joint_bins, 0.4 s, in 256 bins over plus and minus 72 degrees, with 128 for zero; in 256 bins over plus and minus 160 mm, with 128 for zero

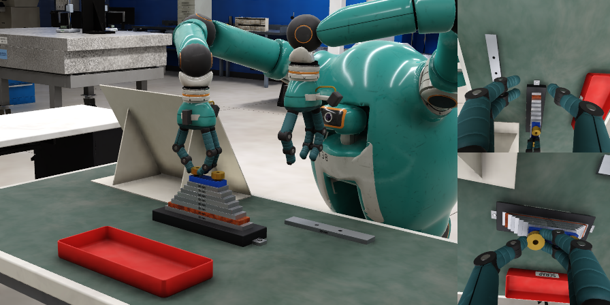R joints 121 43 -96 79 -68 80 126, 539 -61 135, -1 0 -100, -37 93 1, 15, tips 0 -16 144, 12 16 146, -12 17 146. L joints 137 69 -109 103 -61 77 62, 475 192 201, 1 -1 -100, 98 18 1, 42, tips 0 30 146, 12 -29 147, -12 -29 147. Torso joints 448. Base. Camera 1453 1155 499, -62 -75 -21, -77 64 1

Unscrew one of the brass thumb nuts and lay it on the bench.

124 128 136 128 122 132 41 1 128 128 128 128 128 128 128 128 128 128 128 128 128 128 128 128 85 128 128 128 128 128 128 128 128 128 128 128 128 128
